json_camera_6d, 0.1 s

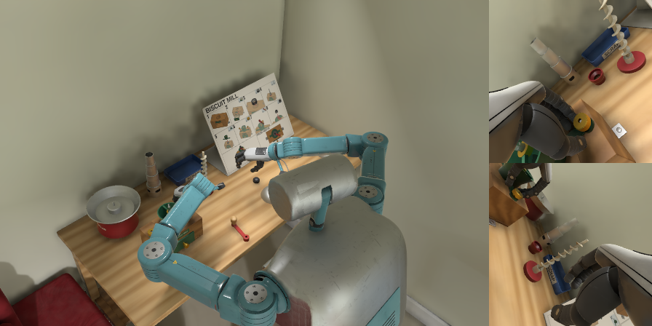R 7 16 1733, -33 48 82, -92 -35 -16, 39, tips 15 20 124, 21 74 126, 4 73 125. L -203 165 1601, -2 76 65, 71 48 -53, 23, tips 15 -29 124, 21 -68 126, 4 -65 125. Base. Camera 1290, 2 -76 -66
{"right": {"position": [0.007, 0.016, 1.733], "rotation": [-0.209, 0.806, -0.555, -0.922, -0.351, -0.164], "gripper": 0.039, "thumb": [0.015, 0.020, 0.124], "index": [0.021, 0.074, 0.126], "middle": [0.004, 0.073, 0.125]}, "left": {"position": [-0.203, 0.165, 1.601], "rotation": [0.708, -0.449, 0.545, 0.706, 0.475, -0.525], "gripper": 0.023, "thumb": [0.015, -0.029, 0.124], "index": [0.021, -0.068, 0.126], "middle": [0.004, -0.065, 0.125]}, "base": [0.000, 0.000, 0.000]}

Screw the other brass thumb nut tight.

{"right": {"position": [0.007, 0.016, 1.733], "rotation": [-0.208, 0.804, -0.556, -0.922, -0.352, -0.164], "gripper": 0.039, "thumb": [0.015, 0.020, 0.124], "index": [0.021, 0.074, 0.126], "middle": [0.004, 0.073, 0.125]}, "left": {"position": [-0.187, 0.155, 1.614], "rotation": [0.714, -0.448, 0.538, 0.700, 0.476, -0.533], "gripper": 0.020, "thumb": [0.015, -0.030, 0.124], "index": [0.021, -0.064, 0.125], "middle": [0.004, -0.065, 0.125]}, "base": [0.000, 0.000, 0.000]}
